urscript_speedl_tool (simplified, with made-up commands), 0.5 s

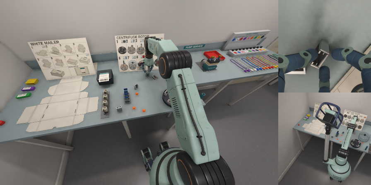R 75 551 645, 0 100 0, -8 0 100, 26, tips 0 -21 146, 18 10 146, -18 10 147. Base. Head -17 53. Camera 1477, 0 80 60, 100 0 0

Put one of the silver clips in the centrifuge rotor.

speedl(in_tool([0.000, 0.000, 0.003, 0.00, 0.00, 0.00]), a=5)
rq_move(225)
set_thumb([0.000, 0.008, 0.000])
set_index([-0.008, -0.005, -0.001])
set_middle([0.007, -0.005, -0.001])
set_base([0.000, 0.000, 0.000])
set_head([0.00, 0.00])
